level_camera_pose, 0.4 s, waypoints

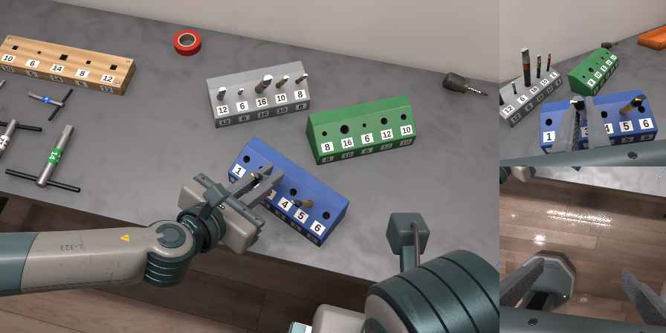R 104 551 61, 0 100 0, 97 0 -25, 128. L 28 764 414, 58 43 70, 77 0 -64, 11. Camera 870, -1 87 49, 100 1 0
R526638265500600500597500475128 L507691354558543570577500436011

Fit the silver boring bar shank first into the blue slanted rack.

L508694355558542569577500436000
